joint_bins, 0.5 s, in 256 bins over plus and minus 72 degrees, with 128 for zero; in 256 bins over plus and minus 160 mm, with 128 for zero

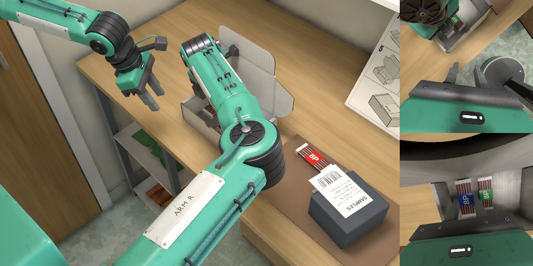R joints 92 -1 -102 62 87 -75 69, 705 86 49, 20 -1 -98, -8 -100 0, 35. L joints 111 45 -106 117 95 -64 13, 548 132 163, 22 -24 -94, -84 -53 -6, 38. Torso joints 547. Base. Camera 122 -513 909, 42 50 -76, 69 -72 -9

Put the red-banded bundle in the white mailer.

124 127 127 126 126 130 128 115 128 128 128 128 128 128 128 89 128 128 128 128
